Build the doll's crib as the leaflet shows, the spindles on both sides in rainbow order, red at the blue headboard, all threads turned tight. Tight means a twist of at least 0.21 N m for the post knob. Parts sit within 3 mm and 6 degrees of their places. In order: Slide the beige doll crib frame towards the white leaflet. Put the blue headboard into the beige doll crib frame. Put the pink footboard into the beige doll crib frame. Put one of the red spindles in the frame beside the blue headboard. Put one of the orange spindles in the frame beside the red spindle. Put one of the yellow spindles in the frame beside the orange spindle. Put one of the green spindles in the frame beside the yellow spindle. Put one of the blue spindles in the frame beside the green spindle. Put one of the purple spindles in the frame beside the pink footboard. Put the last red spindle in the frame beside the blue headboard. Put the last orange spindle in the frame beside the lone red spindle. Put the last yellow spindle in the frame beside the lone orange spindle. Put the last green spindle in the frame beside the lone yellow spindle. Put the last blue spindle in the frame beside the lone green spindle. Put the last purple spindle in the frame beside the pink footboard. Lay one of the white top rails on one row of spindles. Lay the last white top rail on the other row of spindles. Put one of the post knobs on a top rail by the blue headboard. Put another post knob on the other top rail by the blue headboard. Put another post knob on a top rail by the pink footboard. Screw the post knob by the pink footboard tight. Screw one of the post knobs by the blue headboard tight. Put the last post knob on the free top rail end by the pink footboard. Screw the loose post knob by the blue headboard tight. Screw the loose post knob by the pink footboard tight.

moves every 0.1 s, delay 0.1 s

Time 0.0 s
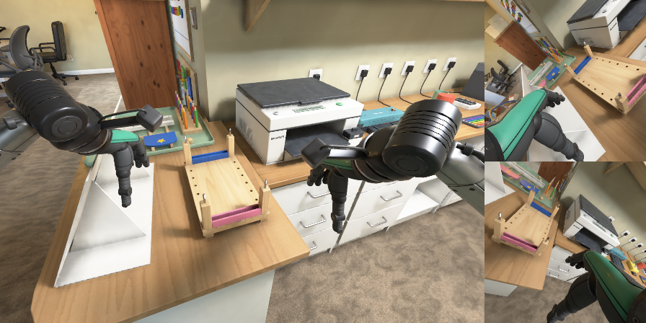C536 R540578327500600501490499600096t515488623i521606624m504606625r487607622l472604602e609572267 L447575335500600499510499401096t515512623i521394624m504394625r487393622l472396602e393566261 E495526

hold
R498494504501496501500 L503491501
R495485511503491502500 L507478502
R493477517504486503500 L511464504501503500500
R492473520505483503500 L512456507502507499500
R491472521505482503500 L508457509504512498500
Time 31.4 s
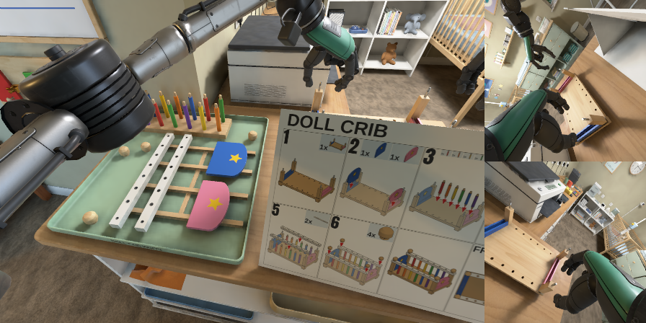C545 R615561353500600500520500598046t515516624i524577625m506578625r490540566l478539559e618536248 L543561367505596529402500519047t514484624i524423625m506423625r490460566l479461560e458532305 E511534

B505499499
B511497498
B513496497
B510497498
hold
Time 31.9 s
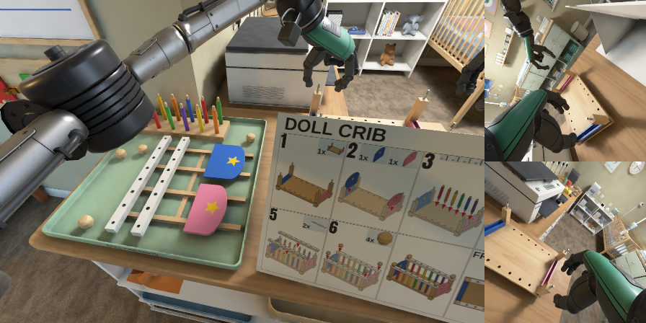C545 R615562353500600500520500598046t515516624i524577625m506578625r490540566l478539559e618536248 L543561367505596529402500519047t514484624i524423625m506423625r490460566l479461560e458532305 E511534

hold
hold
hold
hold
hold
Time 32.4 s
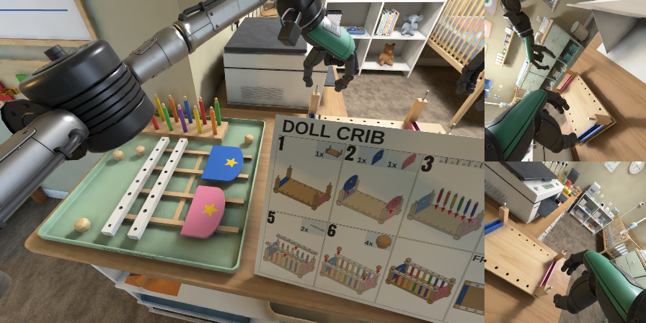C545 R615561353500600500519500598046t515516624i524577625m506578625r490540566l478539559e618536248 L543561367505595529402500519047t514484624i524423625m506423625r490460566l479461560e458532306 E511534

hold
hold
hold
Re501492498
Re502485496
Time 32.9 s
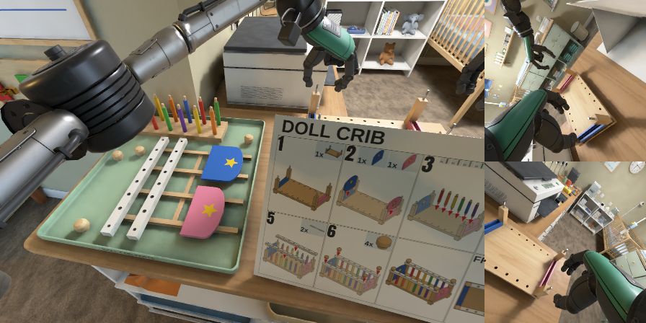C545 R615561353500600500519500598046t515516624i524577625m506578625r490540566l478539559e618536248 L543561367505595529402500519047t514484624i524423625m506423625r490460566l479461560e458532306 E511534

Re502480495
Re501480497
Re500479497
Re500481495
Re499481497
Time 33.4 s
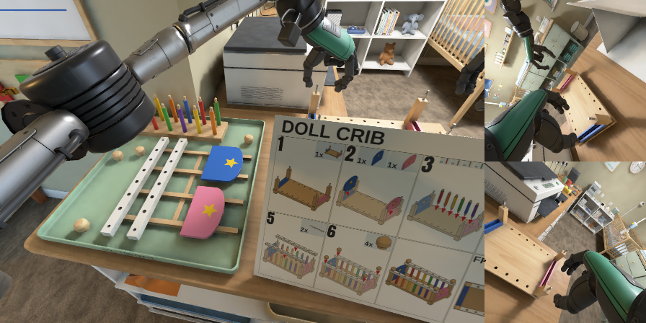C545 R615562353500600500519500598046t515516624i524577625m506578625r490540566l478539559e618526246 L543561367505596529402500519047t514484624i524423625m506423625r490460566l479461560e459532306 E511534

Re498480498
Re496478498 Le500497500
Re495478499
Re495481498
Re494480499
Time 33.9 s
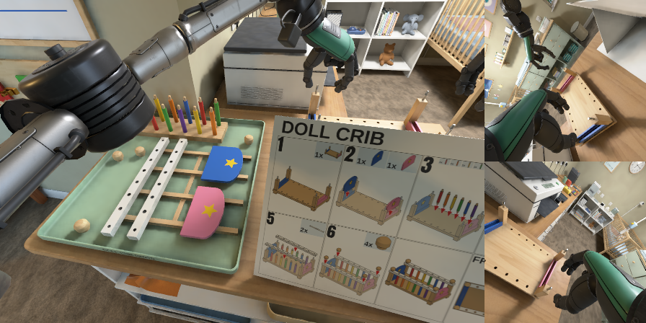C545 R615561353500600500519500598046t515516624i524577625m506578625r490540566l478539559e617515245 L543561367505596529402500519047t514484624i524423625m506423625r490460566l479461560e458531306 E511534

Re492478499
Re491479502
Re492483501
hold
hold
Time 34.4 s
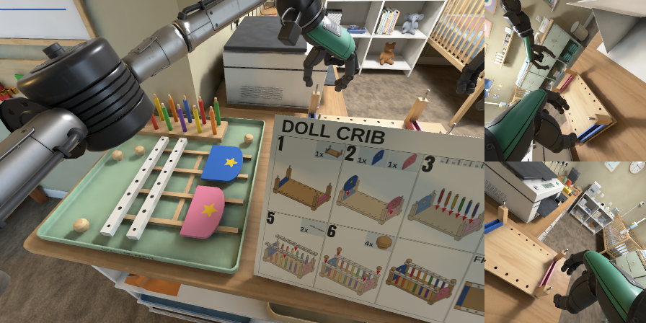C545 R615561353500600500519500598046t515516624i524577625m506578625r490540566l478539559e613507245 L543561367505596529402500519047t514484624i524423625m506423625r490460566l479461560e458531306 E511534

hold
R500501500501494499500 L500511500
R499502500502487498500e508514497 L500523501
R500504499502483497500 L501530501
R500504499502481497500e510521496 L501527501500500499500
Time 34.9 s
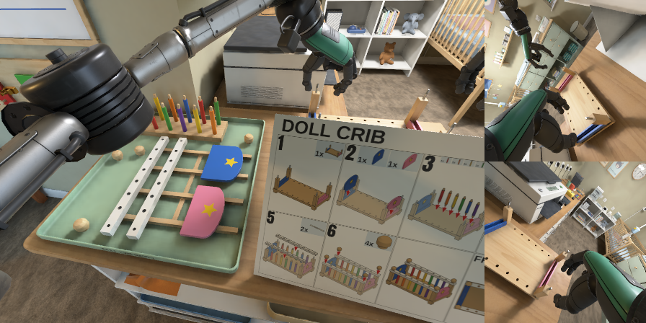C545 R614562353502600501508499600046t515516624i524577625m506578625r490540566l478539559e615511244 L543567367505596529402500519047t514484624i524423625m506423625r490460566l479461560e458535306 E511534

R500503499503481497500e508517497 L501521500
R500503499503481497500 L500513501
R499502500503481497500 L500506500
R499504499502481497500
R499504500502481497500
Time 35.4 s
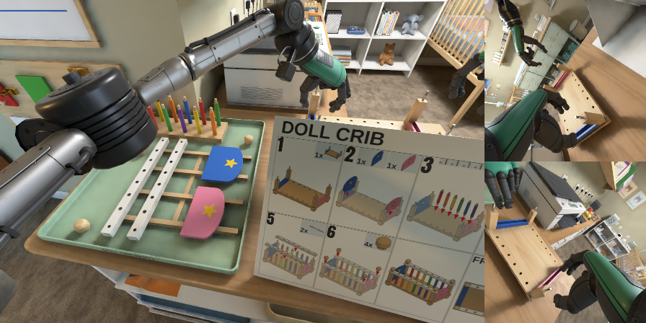C545 R615564354507599507472495596046t515516624i524577625m506578625r490540566l478539559e618518244 L544575368506595529402500519047t514484624i524423625m506423625r490460566l479461560e457539306 E511534

R500504499502481497500
R500504499503481497500
R500503499503481497500
R500503499503481497500
R499503499502480497500
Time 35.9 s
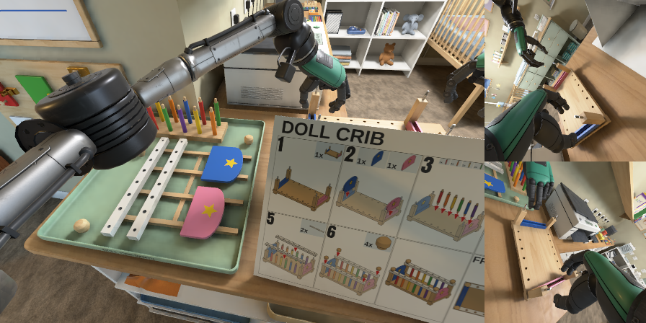C545 R615566354509599514445494583046t515516624i524577625m506578625r490540566l478539559e618523246 L544575368506595529402500519047t514484624i524423625m506423625r490460566l479461560e457539306 E511534

R499504499502480497500e496505511
R499504500502481497500e494502511
R500504500502481496500
R500501500503481496500
R501504498502481497500
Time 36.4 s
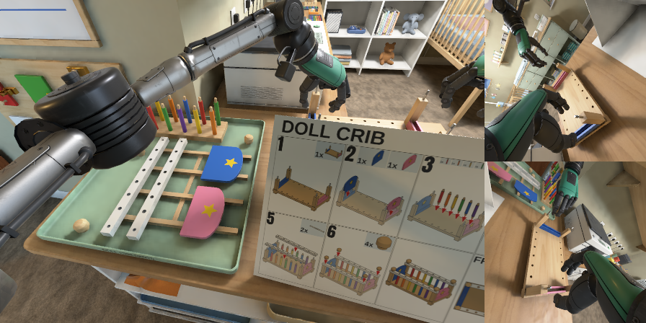C545 R615568354509597521418496557046t515516624i524577625m506578625r490540566l478539559e615525251 L544575368506595529402500519047t514484624i524423625m506423625r490460566l479461560e457539306 E511534

R500504499502481497500
R500505500502481497500 L500500500
R500505500503481497500
R500507499502483497500
R500509499502485497500
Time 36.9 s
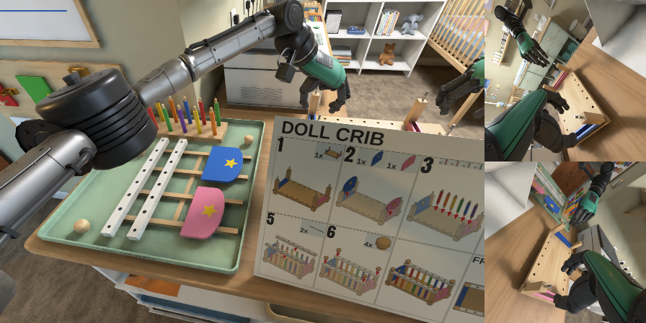C545 R615571354506596528404498528046t515516624i524577625m506578625r490540566l478539559e610528259 L544575368506595529402500519047t514484624i524423625m506423625r490460566l479461560e457539306 E511534

R500511499501491498500
R500511500
R500507500
R500503500
hold
